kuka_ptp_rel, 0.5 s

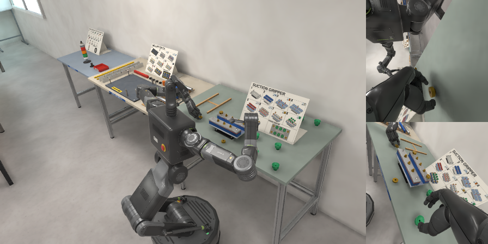R joints 119 82 -94 127 103 -66 1, 378 -260 1003, 0 0 -100, 70 71 0, 47, tips 15 16 125, 24 77 126, 6 77 126, -10 40 66, -21 39 59. L joints 83 85 -92 107 144 -61 -149, 395 287 872, 55 -48 -68, 66 75 0, 27, tips 15 -18 124, 15 -76 126, 6 -43 74, -10 -40 66, -22 -40 59. Torso joints 226. Base. Camera -577 -1288 2066, 39 74 -55, 85 -52 -11

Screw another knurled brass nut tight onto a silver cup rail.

R: GRIP(46.7)
L: PTP_REL {A1 2.55, A2 1.18, A3 3.35, A4 1.38, A5 -0.35, A6 -3.12, A7 5.16}
L: GRIP(26.3)
